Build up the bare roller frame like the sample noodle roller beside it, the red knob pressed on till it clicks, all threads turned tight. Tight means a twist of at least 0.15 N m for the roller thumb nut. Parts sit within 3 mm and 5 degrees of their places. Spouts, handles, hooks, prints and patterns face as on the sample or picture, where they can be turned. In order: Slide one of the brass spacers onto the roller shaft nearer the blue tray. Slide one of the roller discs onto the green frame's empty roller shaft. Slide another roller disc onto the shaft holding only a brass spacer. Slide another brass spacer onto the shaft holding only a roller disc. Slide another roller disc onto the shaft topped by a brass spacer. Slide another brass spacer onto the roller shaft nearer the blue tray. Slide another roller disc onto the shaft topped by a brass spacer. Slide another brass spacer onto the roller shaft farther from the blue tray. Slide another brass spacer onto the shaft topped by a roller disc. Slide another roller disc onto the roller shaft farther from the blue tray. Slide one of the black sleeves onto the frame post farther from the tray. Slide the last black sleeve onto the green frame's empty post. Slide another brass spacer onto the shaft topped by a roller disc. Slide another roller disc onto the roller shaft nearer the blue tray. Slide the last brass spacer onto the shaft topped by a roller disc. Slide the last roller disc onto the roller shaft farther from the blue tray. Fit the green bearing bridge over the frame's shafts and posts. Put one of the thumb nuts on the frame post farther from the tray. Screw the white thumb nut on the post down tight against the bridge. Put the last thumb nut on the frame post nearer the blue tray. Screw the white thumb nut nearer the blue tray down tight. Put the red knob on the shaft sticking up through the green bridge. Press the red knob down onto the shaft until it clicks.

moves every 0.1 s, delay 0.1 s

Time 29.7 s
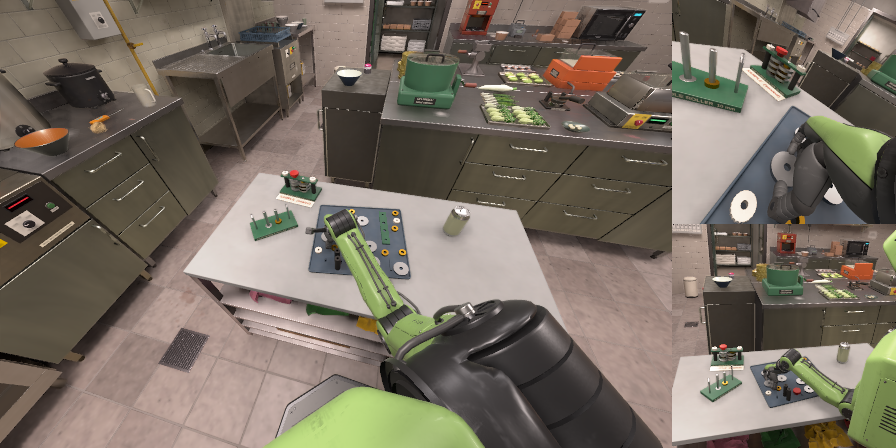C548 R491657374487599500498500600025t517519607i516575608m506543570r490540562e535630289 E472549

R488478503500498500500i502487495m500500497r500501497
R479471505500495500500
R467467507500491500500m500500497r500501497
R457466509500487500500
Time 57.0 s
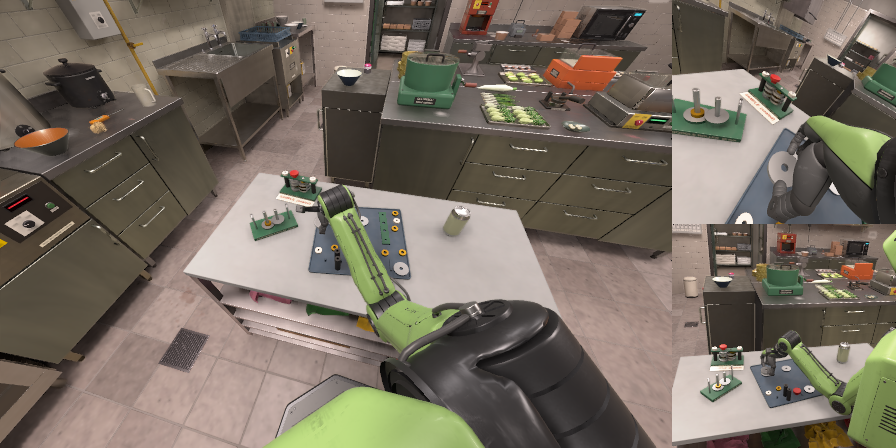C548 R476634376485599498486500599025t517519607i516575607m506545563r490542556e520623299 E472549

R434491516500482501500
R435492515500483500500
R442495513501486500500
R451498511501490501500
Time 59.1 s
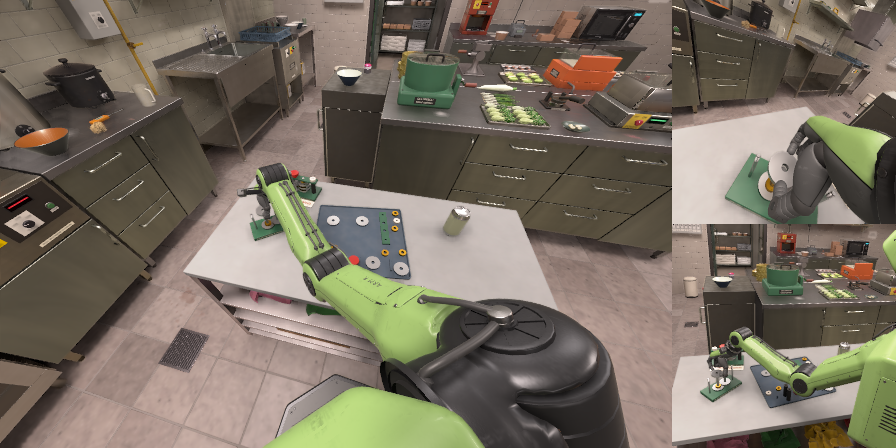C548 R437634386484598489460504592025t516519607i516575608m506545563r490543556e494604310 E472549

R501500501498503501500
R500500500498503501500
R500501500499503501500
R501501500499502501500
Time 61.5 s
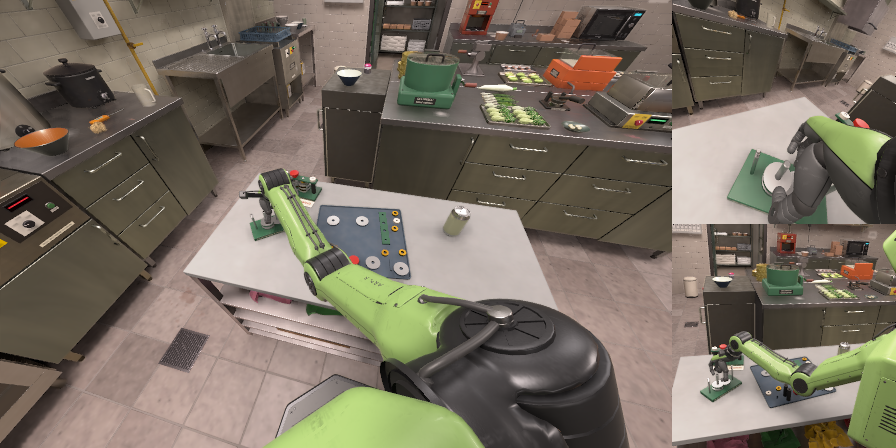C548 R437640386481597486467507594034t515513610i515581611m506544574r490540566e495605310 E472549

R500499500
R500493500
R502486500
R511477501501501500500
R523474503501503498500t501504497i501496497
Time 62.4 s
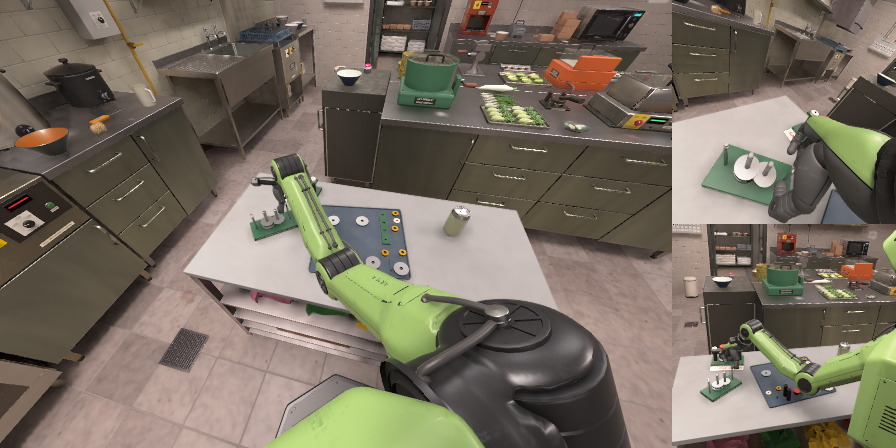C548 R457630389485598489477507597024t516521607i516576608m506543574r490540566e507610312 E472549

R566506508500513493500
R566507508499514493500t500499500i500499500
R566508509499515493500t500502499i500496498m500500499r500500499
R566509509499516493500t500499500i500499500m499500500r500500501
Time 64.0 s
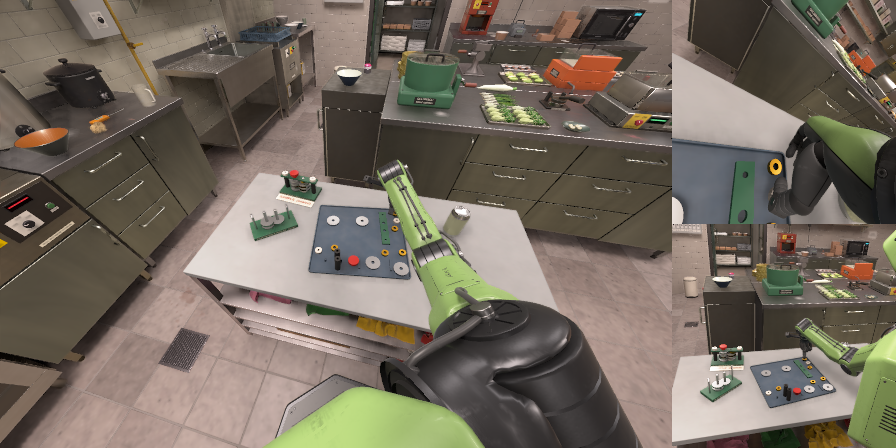C548 R557649401507598482559510580019t517523607i517570608m506543575r490540566e555606318 E472549

R502503499
hold
hold
hold
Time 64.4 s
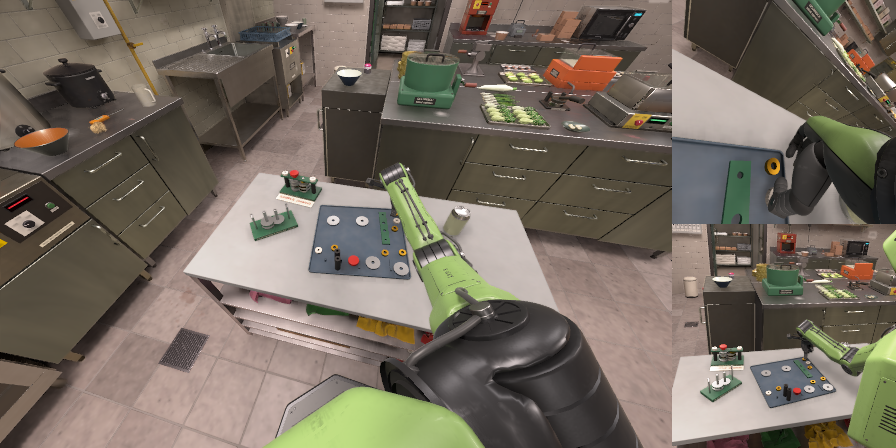C548 R558650401508598482559510580019t517523607i517570608m506543575r490540566e555606317 E472549

R499505500500499500500
R499510499500498500500
R496512497500498500500
R494509495500498500500
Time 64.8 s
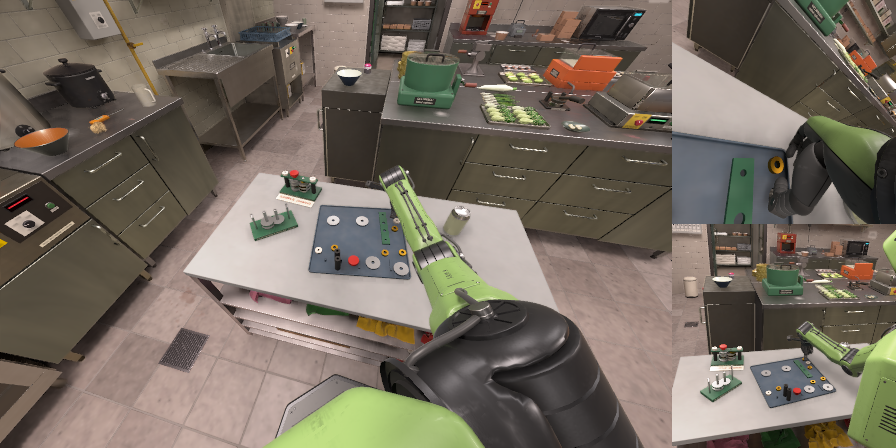C548 R556654400508598482557510582019t517523607i517570608m506543575r490540566e555607316 E472549

R492506492500498500500
R492502491500498500500
R493499493
R495496496
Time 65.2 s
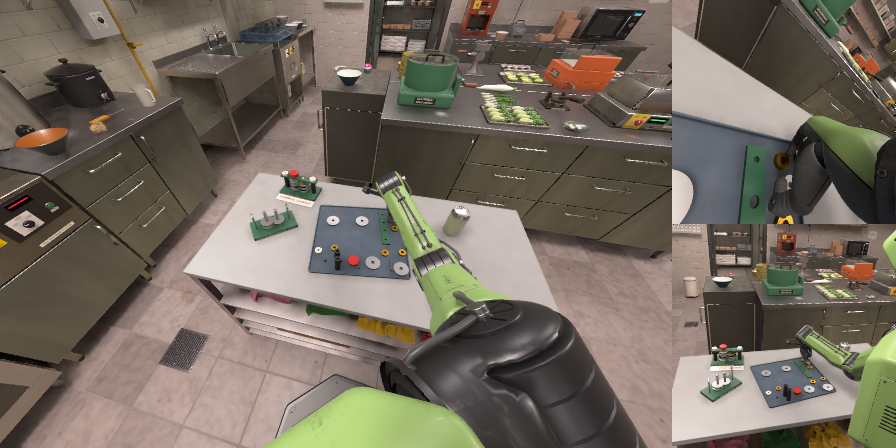C548 R554655397509598482555510583019t517523607i517571608m506543575r490540566e555610313 E472549

R497494499501499500500
R499493501501498499500
R501493502502496499500
R500495502503495498500
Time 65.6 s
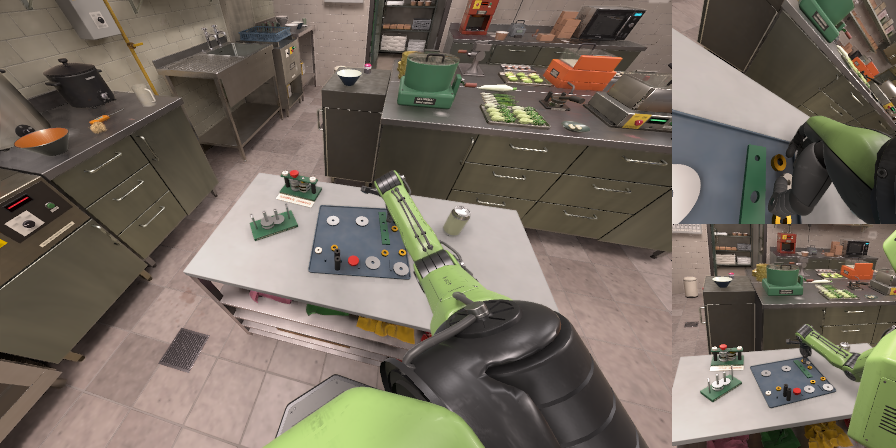C548 R553652398511598485552507585019t517523607i517571608m506543575r490540566e556610313 E472549

R500497502503495498500
R499497502502495499500
R499497502503495499500
R499498502503495499500
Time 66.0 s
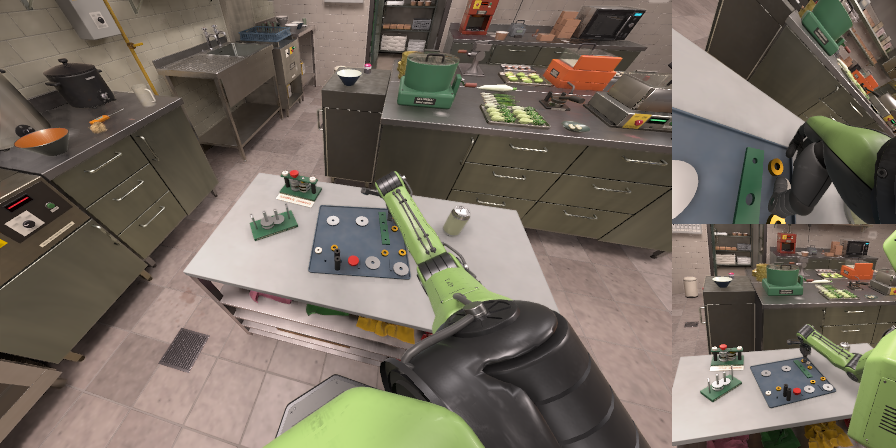C548 R553651399514598490546503589019t517523607i517571608m506543575r490540566e558611311 E472549

R500499501502496499500
R499499501502497499500
hold
hold
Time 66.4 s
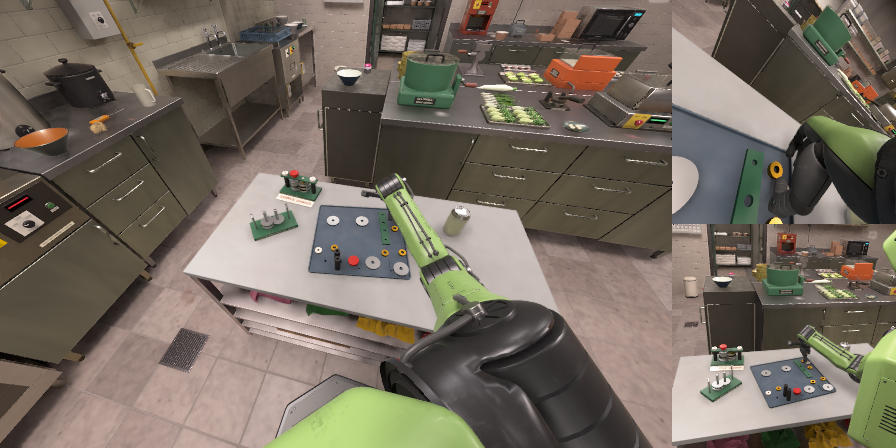C548 R553651399516599493542500591019t517523607i517571608m506543575r490540566e559612310 E472549

R501504501502506503500
R501508501503510506500
R500511500502507504500
R500510500501501501500t500505500i500496500
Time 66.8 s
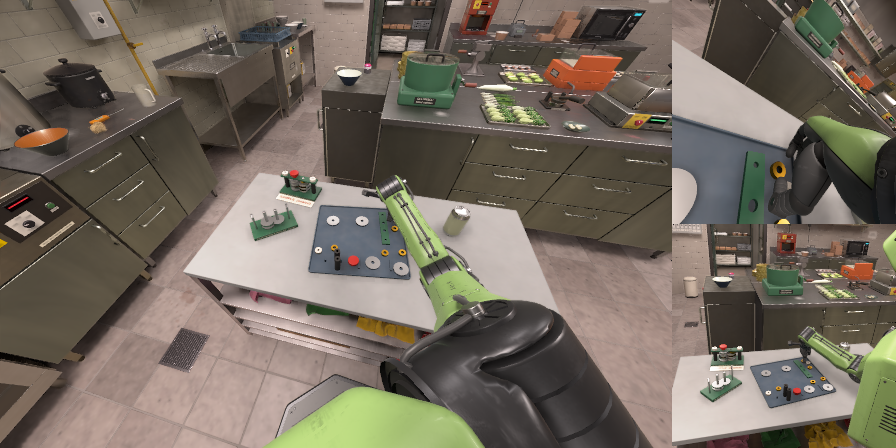C548 R553654399510599495550500587019t517523607i517571608m506543575r490540566e559612310 E472549

R500508500500499500500i500495500
R500505500500499500500i500495500
R499502500t500502500i501495500
Ri501495500
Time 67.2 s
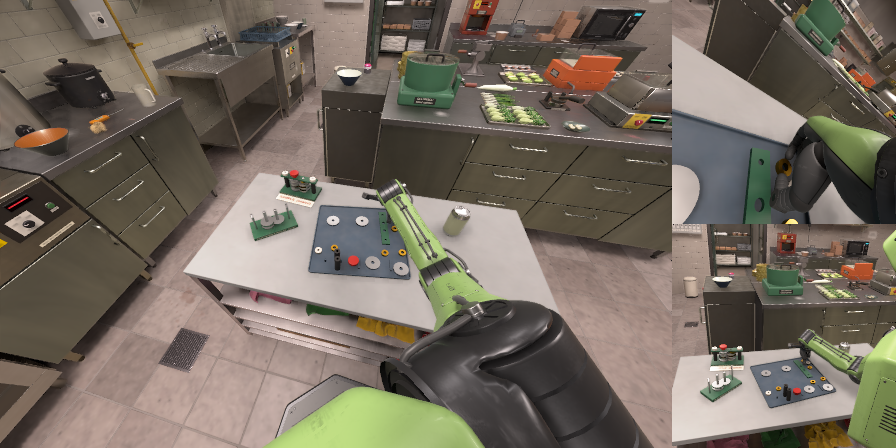C548 R553656400509599495549500587011t517528607i517565608m506543575r490540566e559613309 E472549

Rt500502500i501495500
Rt500500499i500498499
R500500500t500504497i500496497m500500498r500500498
Rt501507496i501493496m500500497r500500497
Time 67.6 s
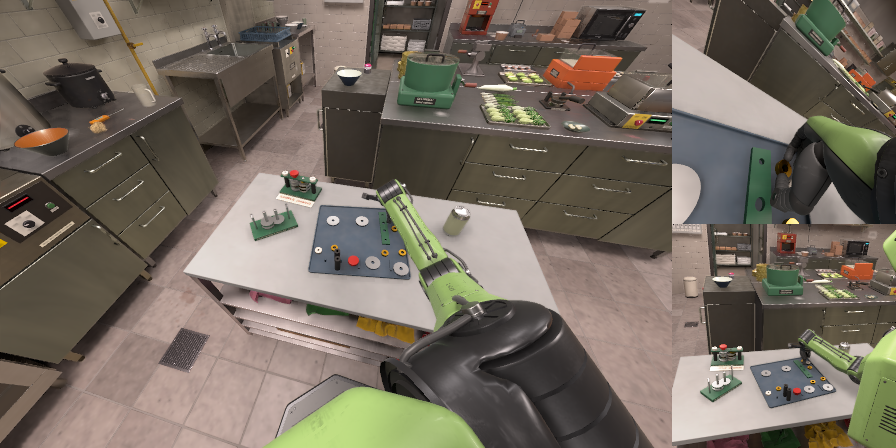C548 R553656400509599495549500587010t517528606i518563608m506543574r490540566e559613309 E472549

R500499500t501508497i502492496m500500497r500500497
R498494500t501509497i502490496m500500497r500500497
R494487500t500507497i501491497m500500497r500500497
R482482498500495500500t500504498i500494498m500500497r500500497
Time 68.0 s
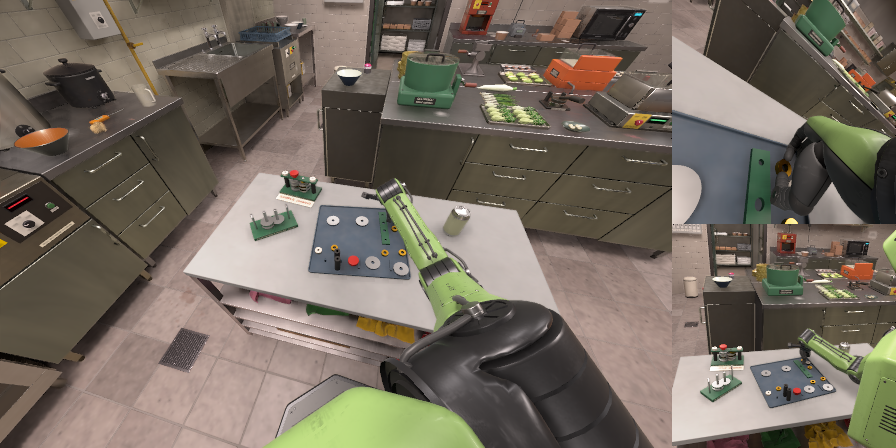C548 R552654400509599495549500587009t518529607i518563608m506544570r490541562e559612310 E472549

R469481497500490500500i500495498m500500497r500500497
R455481496500484500500m500500497r500501497
R444481495500479500500t500503498m500500497
R437482495500476500500m500500497r500501498
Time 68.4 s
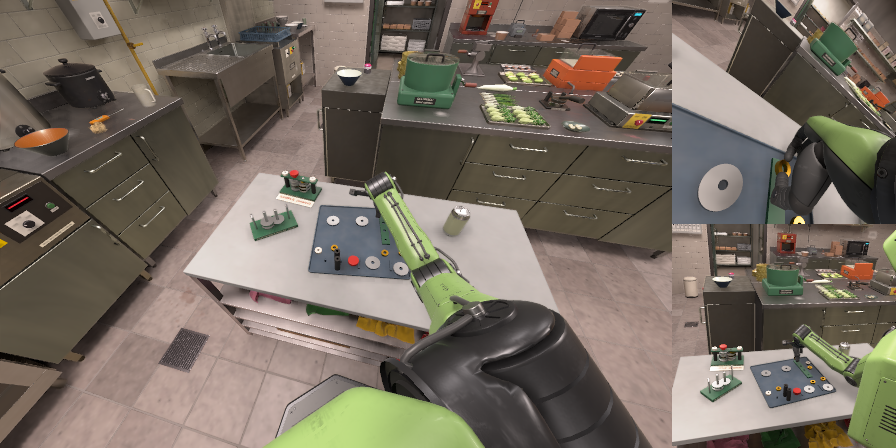C548 R534645398510599497528500596009t518529607i518563608m506544566r490541558e552615309 E472549

R435483495500475500500m500501498r500501498
R434484495500475500500m500501498
R434484495500476500500
R433485494500477500500
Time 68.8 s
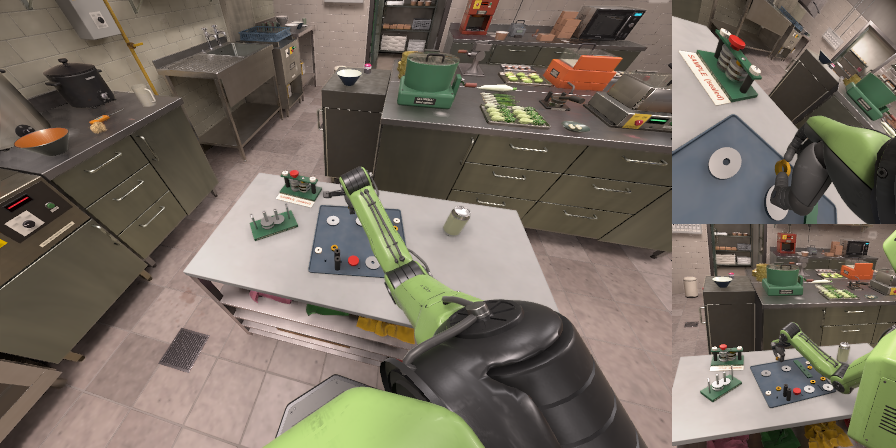C548 R506638396511599501490500600009t518529607i518563608m506545563r490542556e535617310 E472549

R433487494500477500500
R433489494500477500500
R433489494500478500500
R432490494500479501500t500504497i501494497
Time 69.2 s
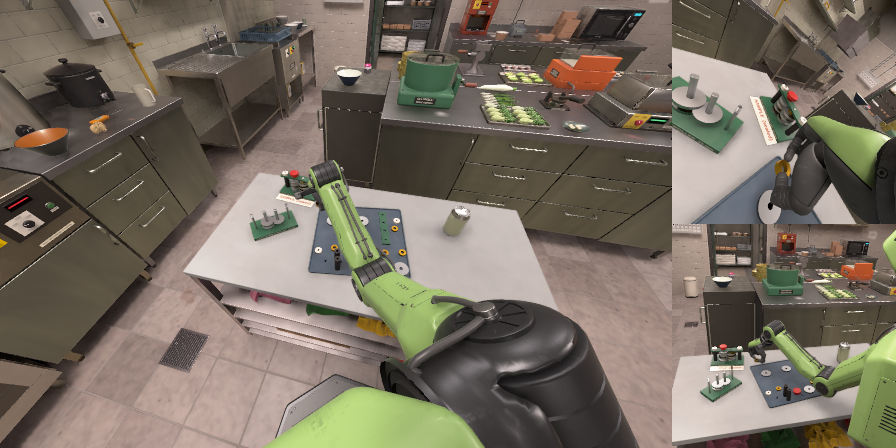C548 R477633393510599505457500590009t518529607i518563608m506545563r490542556e516614311 E472549

R435491494500481501500r500501500
R441495494500483500500
R450499495500486500500t499505497
R464506496500491501500i501492496
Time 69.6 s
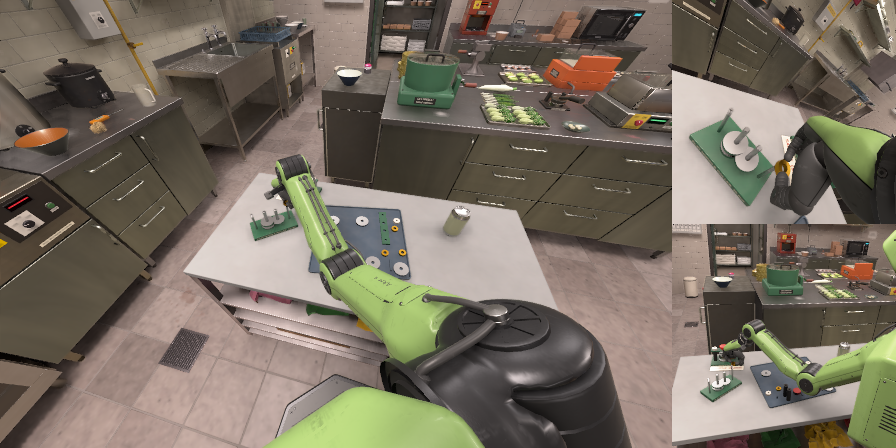C548 R452631392509599507435500576009t518529607i518563608m506545563r490543556e500606312 E472549

R478512497500495501500t500507497
R490513498t500506497
R496508499t500503498i501495498
R499504499
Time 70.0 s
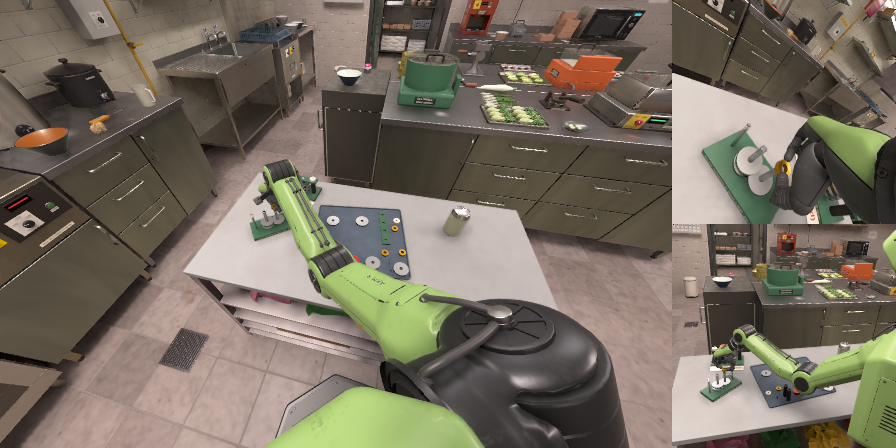C548 R446635391508599508432500573009t518529607i518563608m506545563r490543556e497605311 E472549

hold
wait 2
R500501500500499500500
R500502499501498499500
R499503499
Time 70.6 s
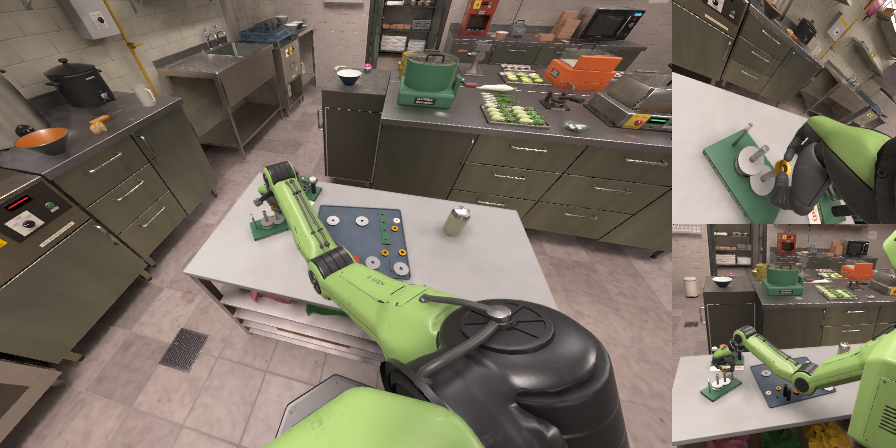C548 R446636391508599508431500572009t518529607i518563608m506545563r490543556e497605311 E472549

R499504500500499499500
R500505500
R500505500
R500506500
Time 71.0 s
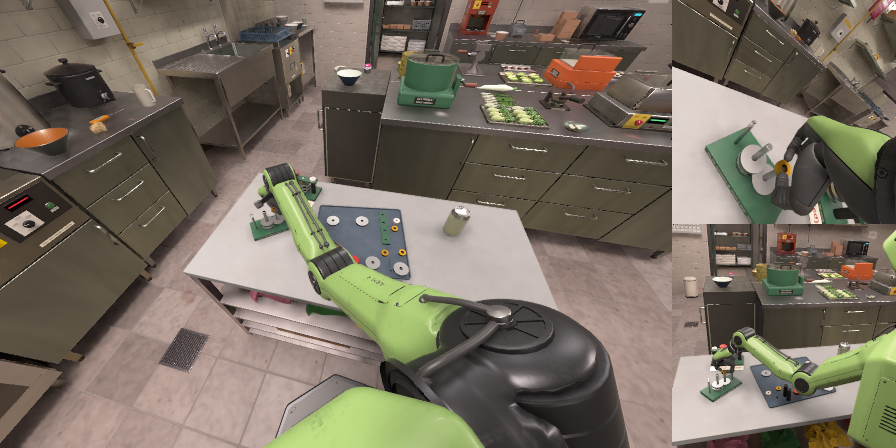C548 R446638391509599508430500572009t518529607i518563608m506545563r490543556e497605311 E472549

R500505500
R500505499
R500505499
R500505500
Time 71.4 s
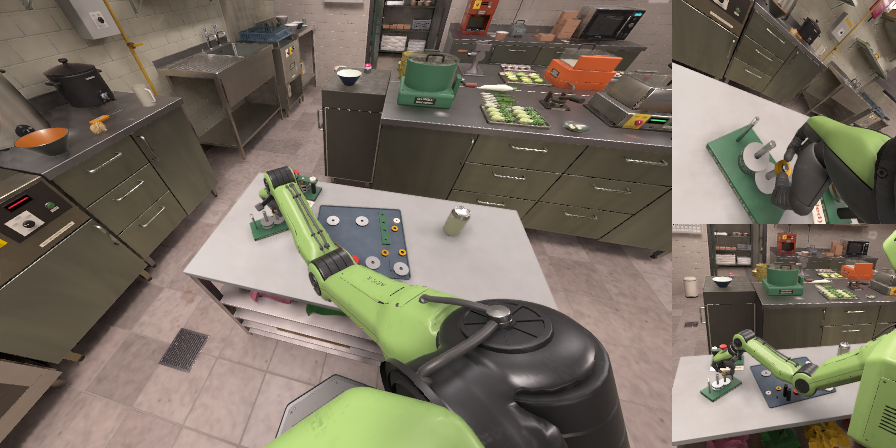C548 R446640391509599508430500572009t517530607i518563609m506545563r490543556e498606310 E472549

R500504500t500504498i501493497
R500503500t500502499i501497499
Rt500501500i501500500
Rt500498500i500502500
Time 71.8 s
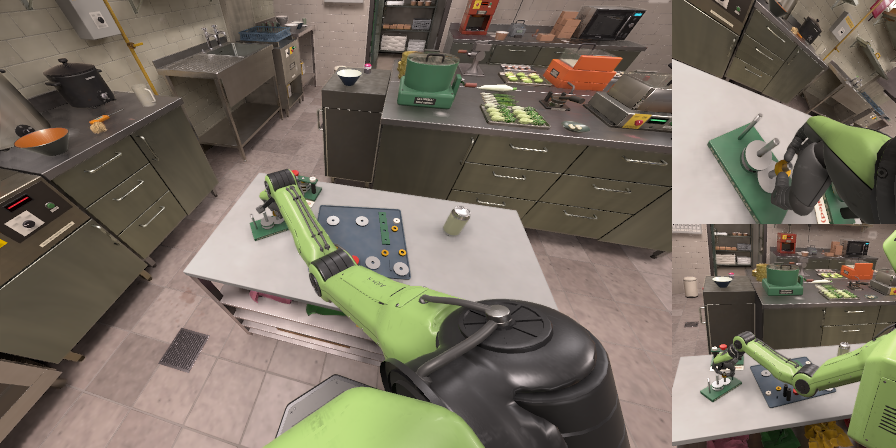C548 R446642391509599508430500572009t517529607i518563609m506545563r490543556e498606310 E472549

Rt500497500i499503500
Rt500494501i499506500m500500502r500499501
Rt499497499i499505499m500499506r500498505
Rm500498507r500497506
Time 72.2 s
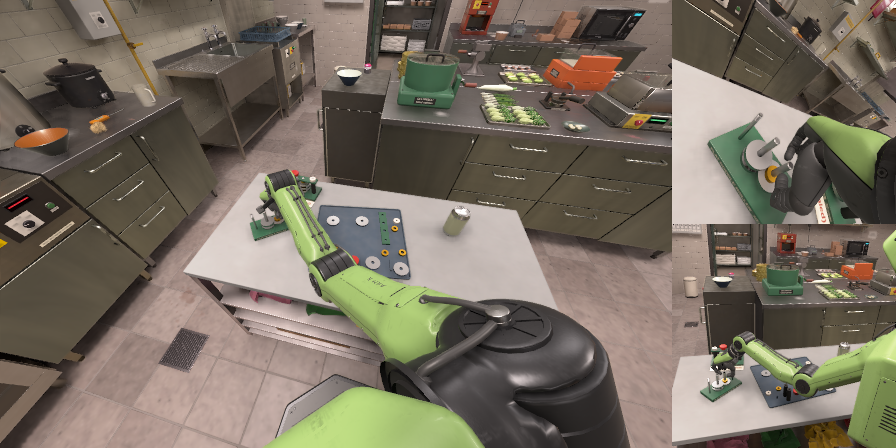C548 R446642391509599508430500572016t517525607i517567609m506544564r490543557e498606310 E472549

Rt500500499i500501499m500499507r500498506
Rm500500505r500499505
hold
hold
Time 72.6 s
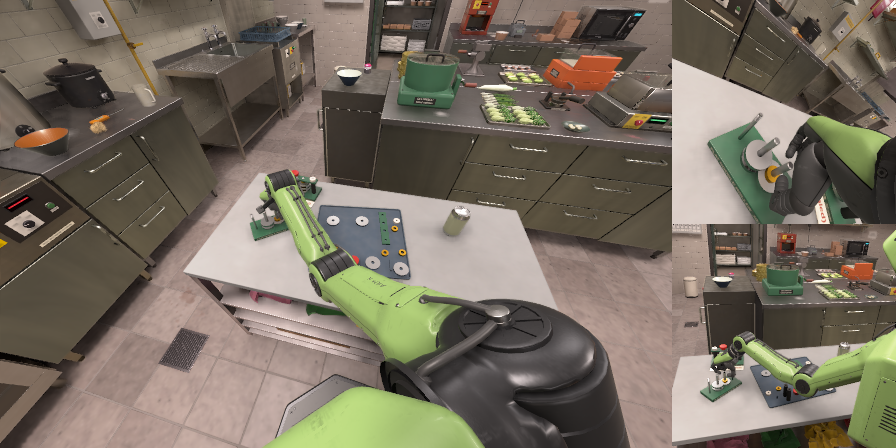C548 R446642391509599508430500572016t517525606i517569607m506543573r490540565e498606310 E472549

R500494499m500500501
R502487498r500500501
R509479496500502501500
R519477491500504501500t499495500i499504500
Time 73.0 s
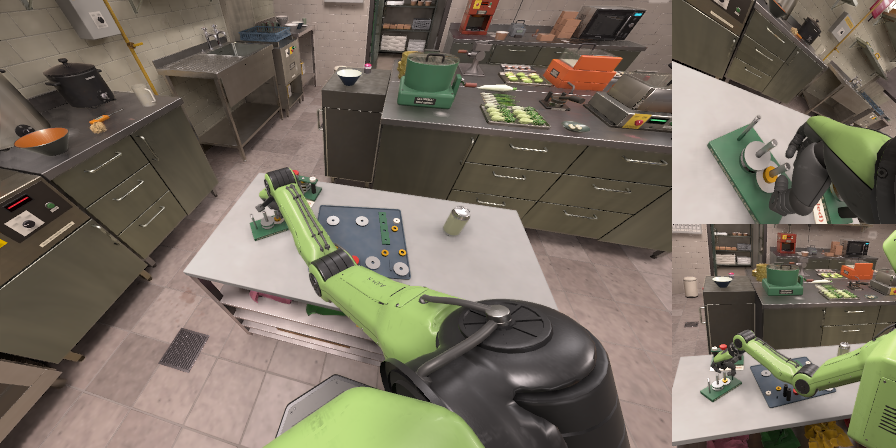C548 R446638390509599508431500572016t517525606i517569607m506543574r490540566e498607310 E472549

R533485484499507501500t499491501i499508500
R546496477498511501500
R554503474498515501500
R557506473498517502500t500499500
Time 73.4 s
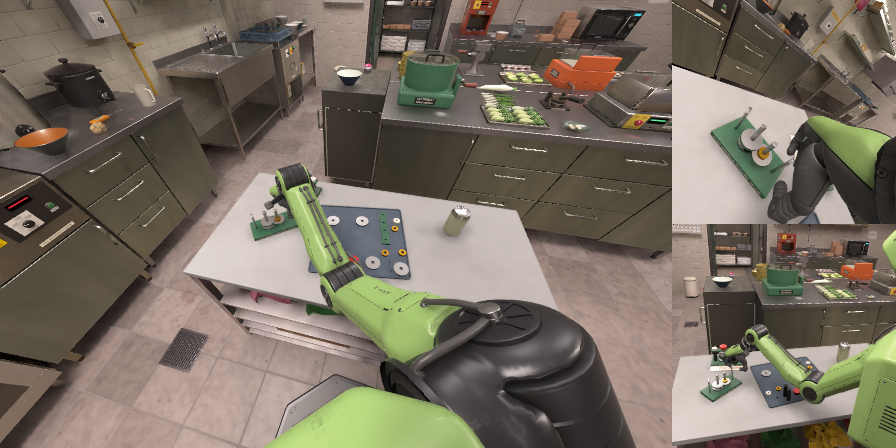C548 R462633382508600506441500581028t516517607i516577607m506543574r490540566e509618303 E472549

R558508472499518502500
R558509472499519502500
R558510472498521502500
R558511472498522502500
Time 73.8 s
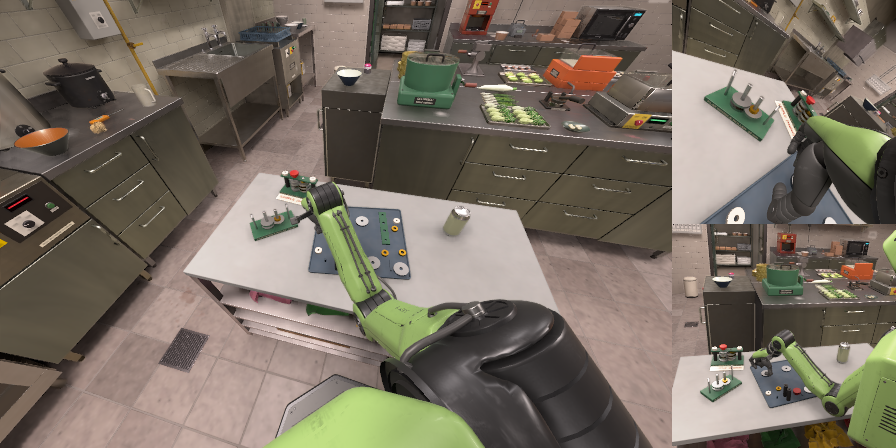C548 R487636370505600503465499594029t516516607i516577607m506543574r490540566e530628293 E472549

R558512472499523502500
R558513473499525502500
R556515474499525502500
R553515475499525501500
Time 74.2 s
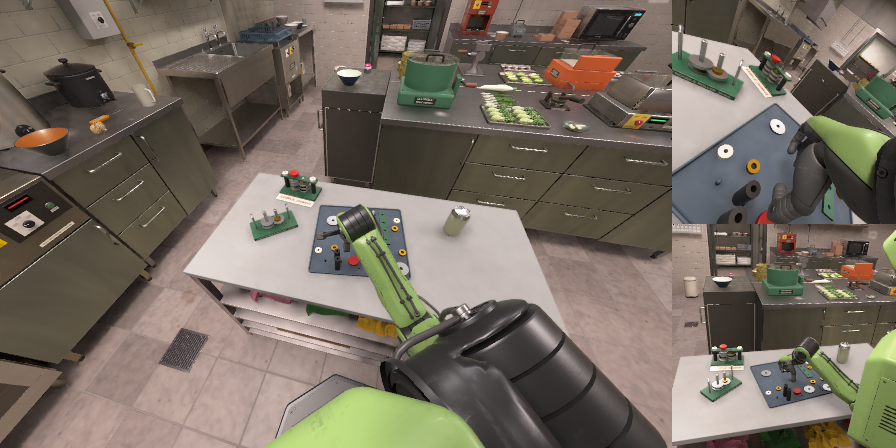C548 R511641357502600501501499600029t516516607i516577607m506543574r490540566e555629282 E472549

R546514478500522501500
R537513482500518501500
R526514487500513501500
R517513492500507500500
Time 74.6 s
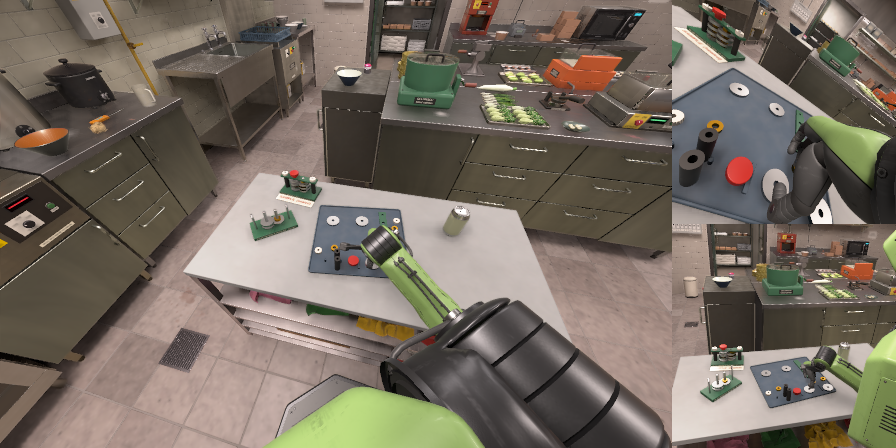C548 R529648348500600500531500595029t516516607i516577607m506543574r490540566e573624275 E472549

R508510496
R503507499
R500503500500499500500
R500501500
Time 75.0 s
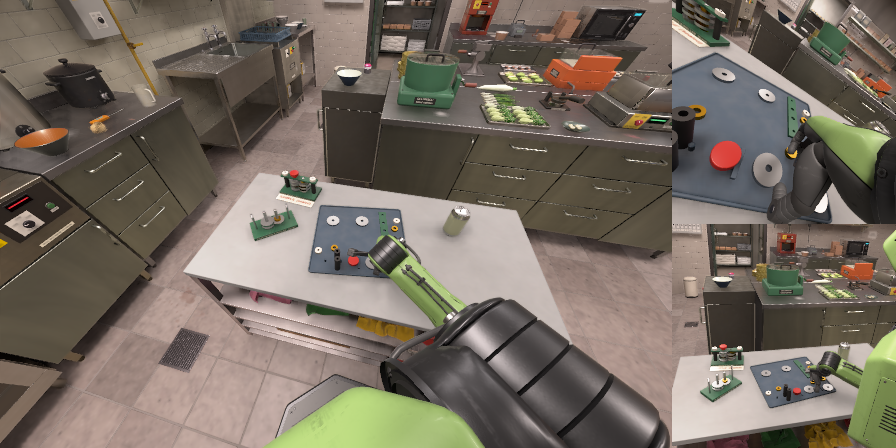C548 R533651347500600500534500594029t516516607i516577607m506543574r490540566e576623273 E472549

R500500500500500500500
hold
R500501500
R500505500500498500500
R499509500500497500500
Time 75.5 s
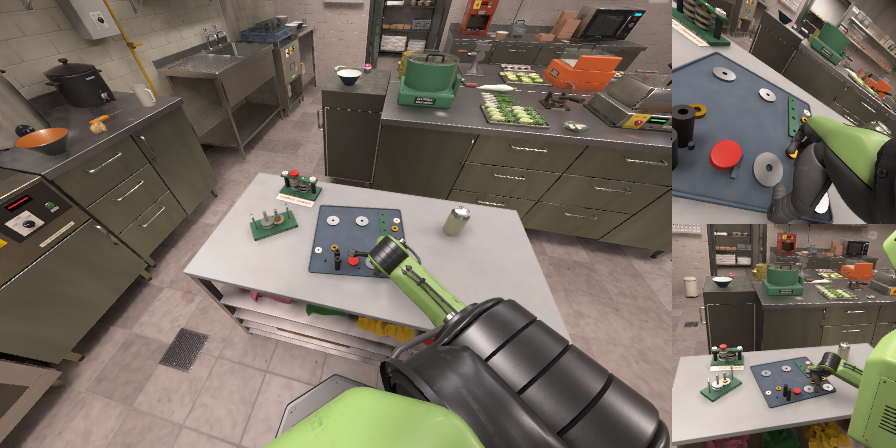C548 R533652347500600500532500595029t516516607i516577607m506543574r490540566e576623272 E472549

R499510502500497500500
R498509505500497500500
R497506508
R497502511
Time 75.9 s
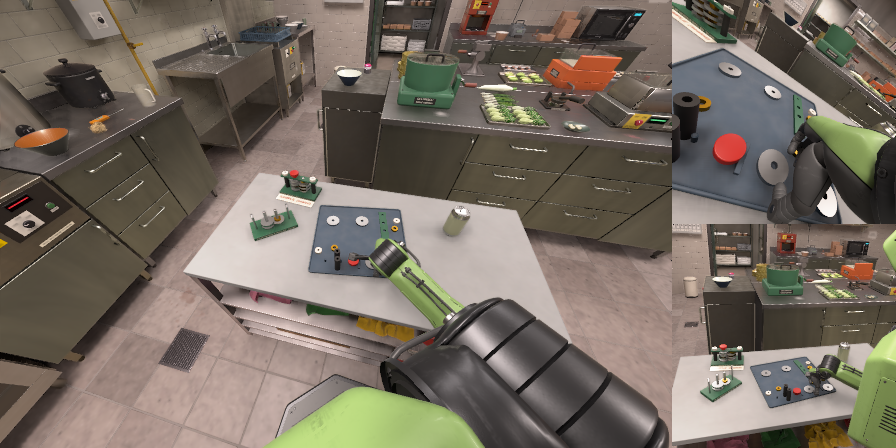C548 R532656348500600500529500596029t516516607i516577607m506543574r490540566e575624272 E472549

R497501513
R498501513
R498501512t500501499
R498499511500501500500
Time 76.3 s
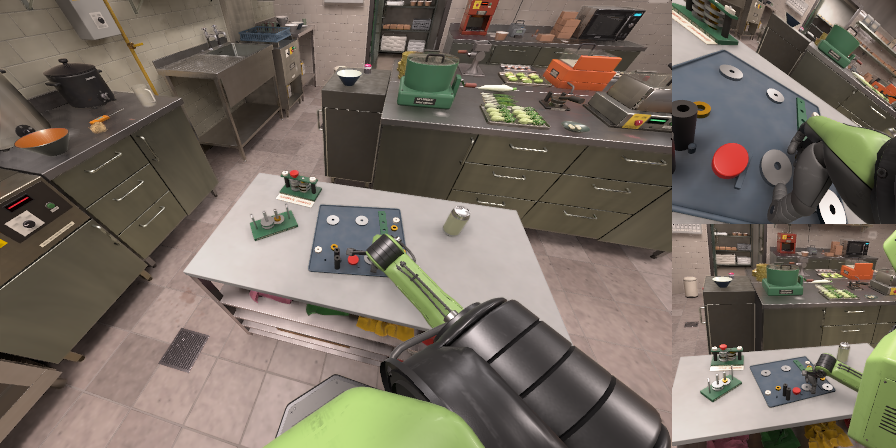C548 R531656353500600500529500596029t516516607i516577607m506543574r490540566e572625275 E472549

R499495506500502500500
R498490501t500496504i499504505
R494489499500499500500t499496504
R491491500500497500500t499496504
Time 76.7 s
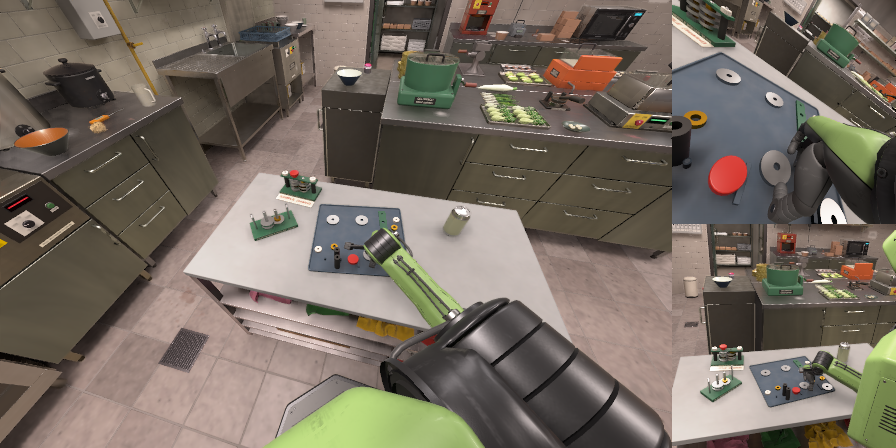C548 R529653355500600500530500595033t515514610i515581612m506543574r490540566e569625278 E472549

R492495501500496500500
R494497500500497500500
hold
R499500500
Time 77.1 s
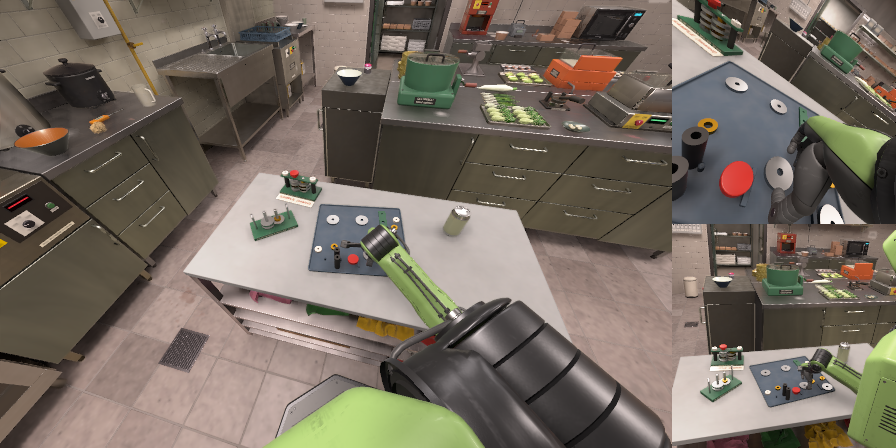C548 R527652355500600500526500597035t515512611i515581612m506543574r490540566e568626278 E472549

hold
hold
R500504500500499500500
R501508500
R501510500500498500500
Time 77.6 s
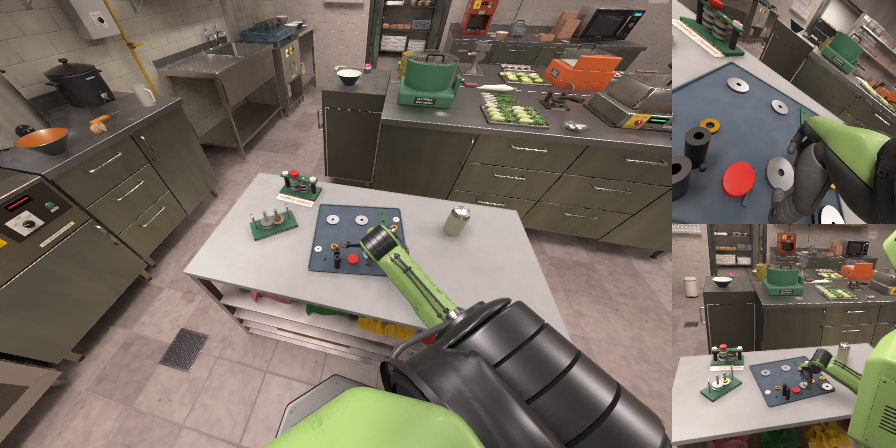C548 R527653355500600500525500597035t515512611i515581612m506543574r490540566e568626277 E472549

R500509500500498500500t501504495i501496495
R500507500500498500500t501505495i501495495
R500505500
Rt501504499i501497499
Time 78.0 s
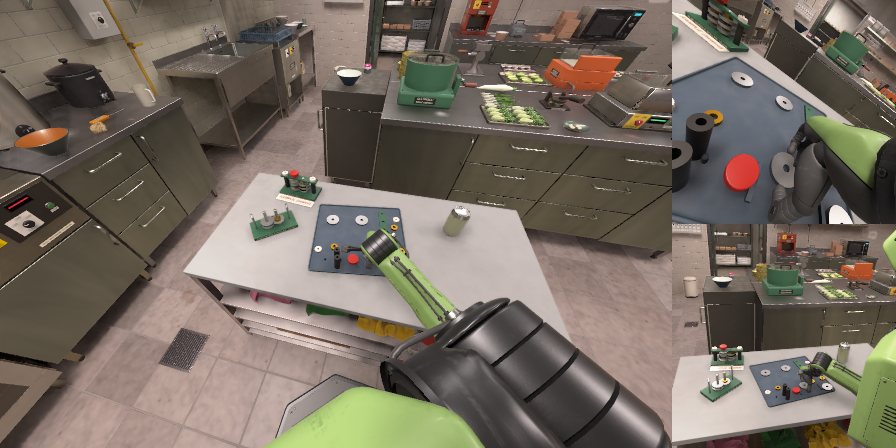C548 R527656356500600500522500597028t516517607i516577608m506543574r490540566e568626276 E472549

R500501500t501505500i501495500
Rt500501500i500499500
Rt500505499i500495499m500500499r500500498
Rt501510498i501491497m500500497r500500497
Rt501513497i502488496r500500497
Rm500500497r500500497
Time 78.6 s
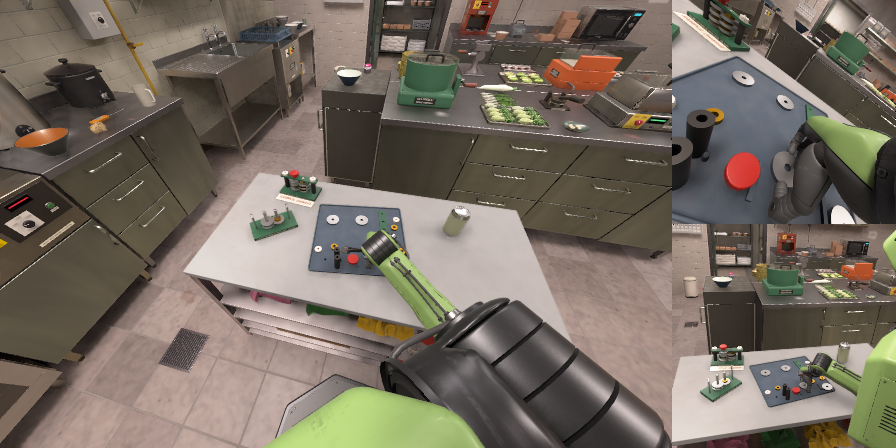C548 R527657356500600500522500597025t516519607i516575607m506543572r490540564e568626276 E472549

R499494500500501500500t501513497i502487496m500500497r500500497
R497486501500502500500m500500497r500500497
R490477504500500500500t501513496m500500497r500500497
R481472508500496500500m500500497r500501497
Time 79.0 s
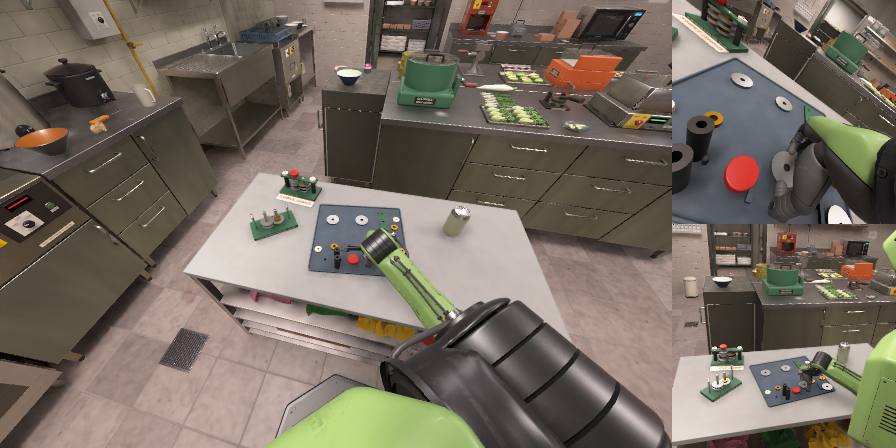C548 R526653356500600500524500597024t516519607i517575607m506543568r490540560e566627279 E472549

R466473515500489500500
R452476520500482500500m500500497r500501498
R444479523500479500500
R442482525500478500500
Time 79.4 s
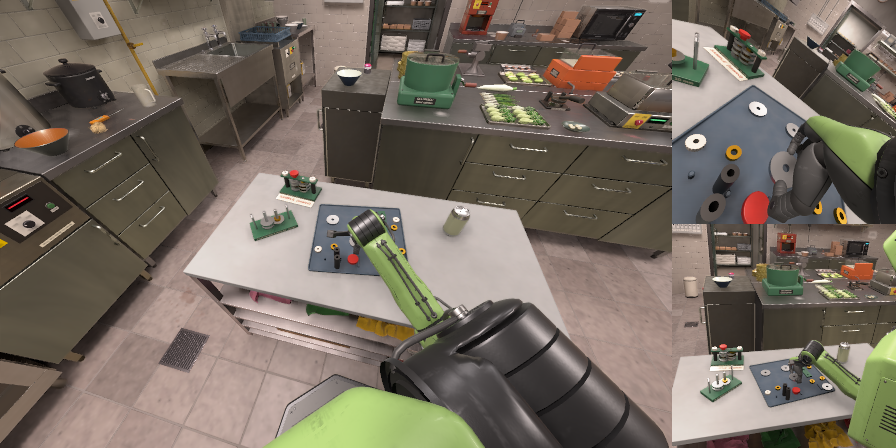C548 R506641364500600499500501600024t517519607i516575608m506543565r490541557e546629289 E472549

R441483525501478500500m500501498r500501499
R440484525501479501500
R439486525500481501500
R439488525500482500500
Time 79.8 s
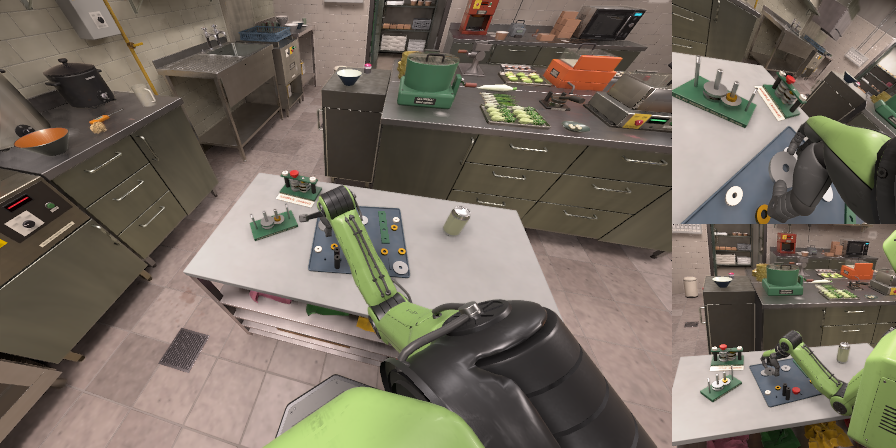C548 R480634375500600500469501595025t517519607i516575608m506544563r490542556e521623299 E472549

R439490525501484501500
R441491524501485501500
R447495521500488500500
R456499517500491500500
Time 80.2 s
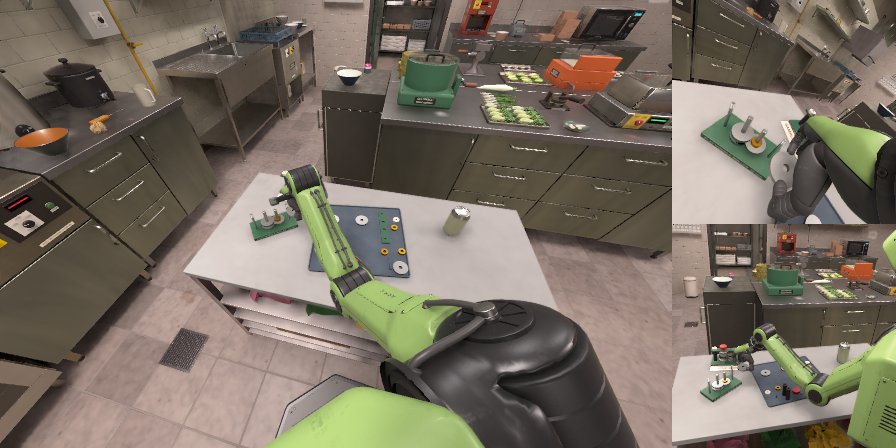C548 R458631385500600500450500587025t517519607i516575608m506544563r490542556e503611309 E472549

R469507512501494501500
R482513508501497501500
R492513504
R497508501
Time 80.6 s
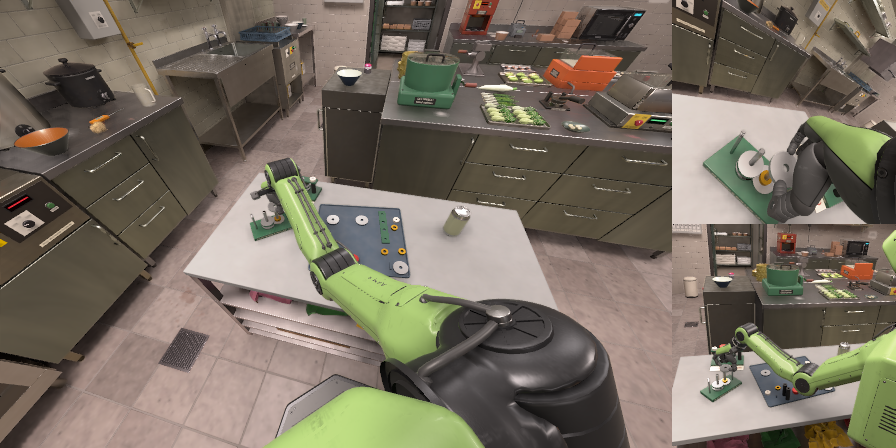C548 R446634390500600500443500582025t517519607i516575608m506544563r490542556e498605311 E472549

hold
hold
hold
R500501500
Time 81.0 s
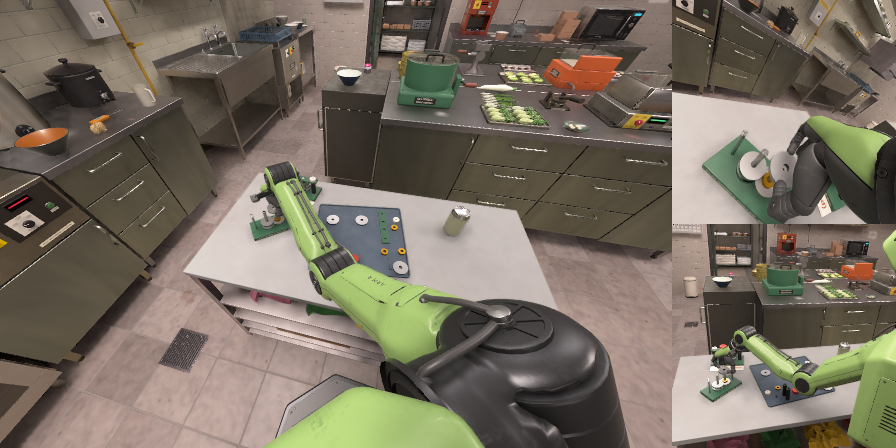C548 R445636390500600500443500582025t517519607i516575608m506544563r490542556e498606311 E472549

R500501500499501500500
R501501500498502500500
R501500501497502500500
R500501501497502500500
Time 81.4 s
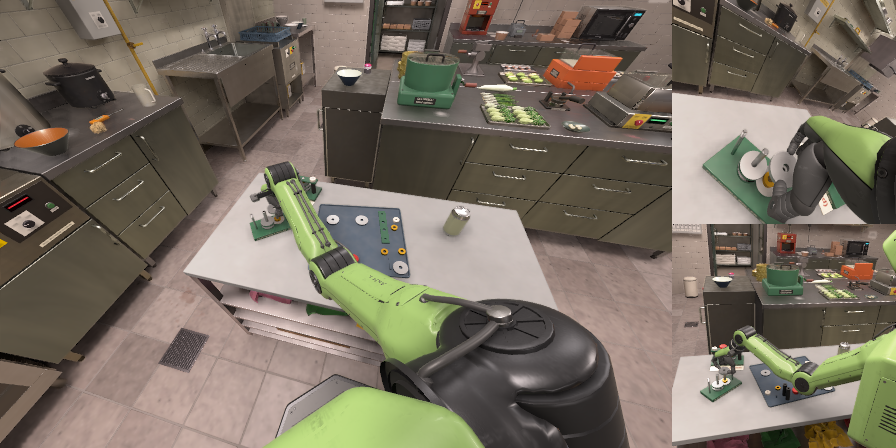C548 R445636390500600497445502584025t517519607i516575608m506544563r490542556e498605312 E472549

R500501501497503500500
R500501500497503500500t499513495m500501500r500501499
R500501500498502500500
R500503500498502500500
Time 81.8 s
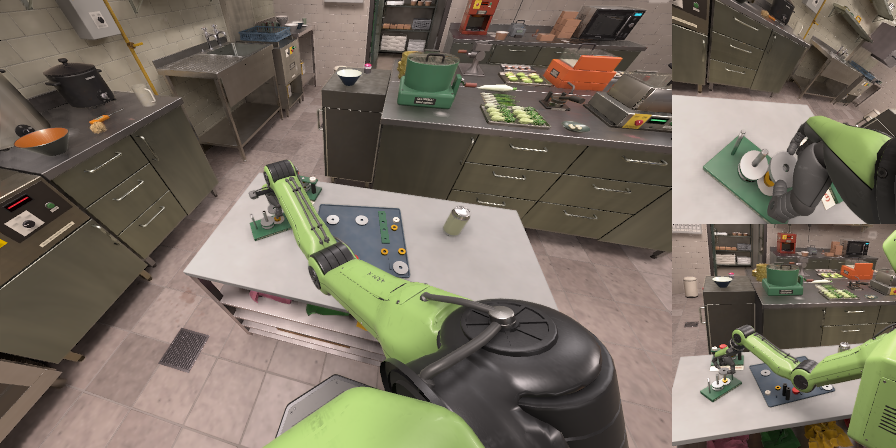C548 R445637390500600493448506585025t516520607i516575608m506545563r490543555e497603313 E472549

R500504500
R500504500
R500505500
R500505500
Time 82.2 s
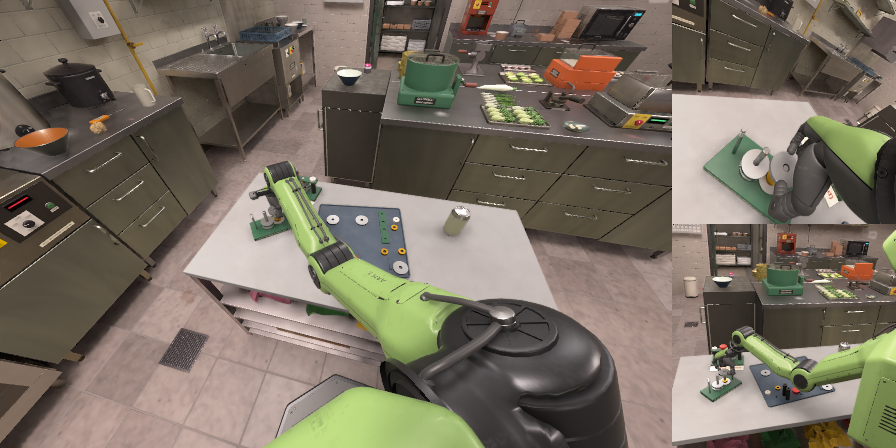C548 R445639390499600492449507586025t516520607i516575608m506545563r490543555e497603313 E472549

R500505500
R500505500
R500505500
R500505500t500510497i502490497
